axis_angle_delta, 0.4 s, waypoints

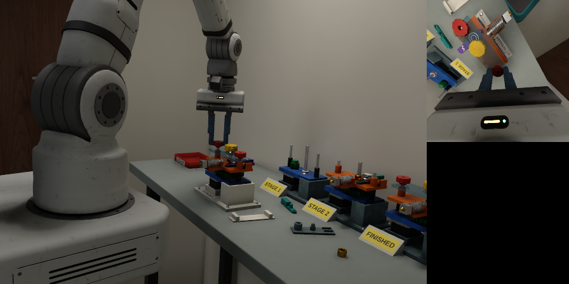R 483 164 132, -1 0 -100, -72 70 0, 24. Base. Camera -233 -660 349, 63 75 -20, 77 -64 5

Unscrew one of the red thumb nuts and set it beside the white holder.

position: 0.0 0.0 0.1; rotation: 0.00 0.01 1.00 52.6; gripper: 0.0
